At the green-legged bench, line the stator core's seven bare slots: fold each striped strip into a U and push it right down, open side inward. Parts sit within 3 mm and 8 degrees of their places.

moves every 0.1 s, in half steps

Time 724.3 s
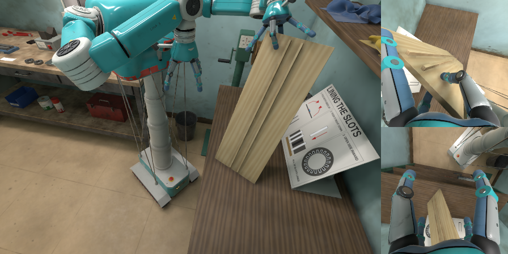C545 R497582385501600500572500569126t500427623i572500623m500572623r428500623e438555352 L570558398507580440432459439004t500499618i599500606m500481619r403500608e581551494

L480498465507498495500
L480498465507498498500r498500498
L480498465508498496500
L478500464507498495500
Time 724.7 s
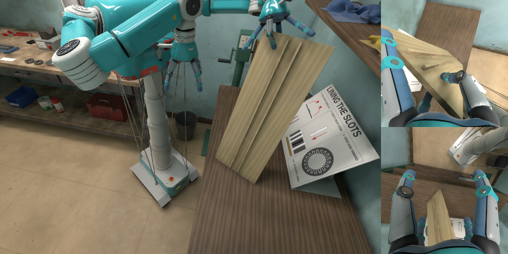C545 R497582385501600500572500569126t500427623i572500623m500572623r428500623e438555352 L565556392511583445432466435004t500498617i599500606m500481619r402500607e576546484

L478500464507498495500
L480502465507498495500r499500499
L480502465507498495500
L480502465507498495500
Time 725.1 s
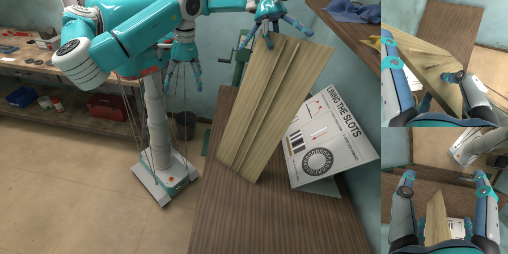C545 R497582385501600500572500569126t500427623i572500623m500572623r428500623e438555352 L560554385515585449431472433004t500498617i599500606m500481619r401500606e571541476

L483502470504500495500
L489504478504500495500
L497504487507498495500
L502504494508498496500
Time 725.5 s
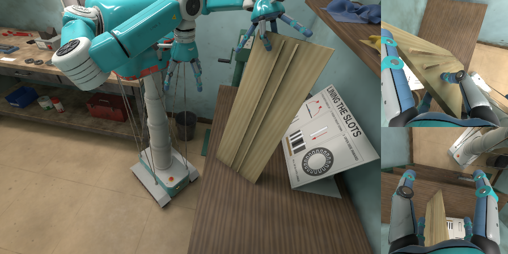C545 R497582385501600500572500569126t500427623i572500623m500572623r428500623e438555352 L558553382519586453431478431004t500498617i599500606m500481619r401500606e566538470

L503502497508498494500
L501500498508498494500
L503500500508496494500
L503498500508496494500
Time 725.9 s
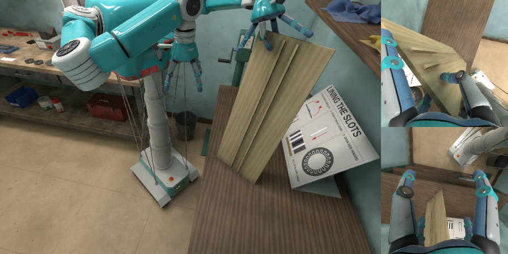C545 R497582385501600500572500569126t500427623i572500623m500572623r428500623e438555352 L558553381525588459431486429004t500498617i599500606m500481620r401500606e563536468

L500496500508498494500
L498494499508498494500
L497492500509498492500
L497492500509498492500
